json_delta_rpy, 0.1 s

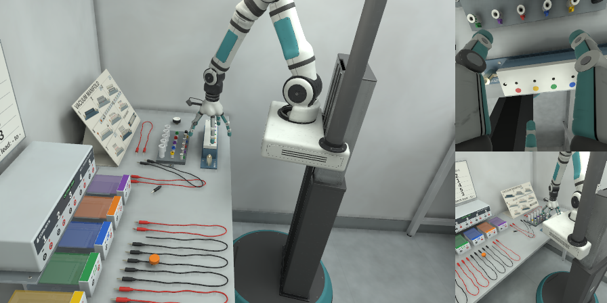R 411 -104 117, 1 1 -100, -77 -64 -2, 158, tips 0 -90 146, 85 -28 147, 53 73 147, -53 72 147, -86 -28 146. Base. Camera 143 1178 843, 12 -84 -53, -98 -19 9

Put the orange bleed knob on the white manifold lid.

{"arm": {"position": {"x": -0.5, "y": 3.1, "z": -0.7}, "rotation": {"roll": 0.0, "pitch": 0.1, "yaw": 0.5}, "thumb": {"thumb_x": 0.0, "thumb_y": 5.9, "thumb_z": 0.0}, "index": {"index_x": -3.5, "index_y": 0.9, "index_z": 0.8}, "middle": {"middle_x": -2.3, "middle_y": -2.7, "middle_z": 0.2}, "ring": {"ring_x": 2.4, "ring_y": -3.3, "ring_z": 0.2}, "little": {"little_x": 3.6, "little_y": 0.9, "little_z": -0.2}}}
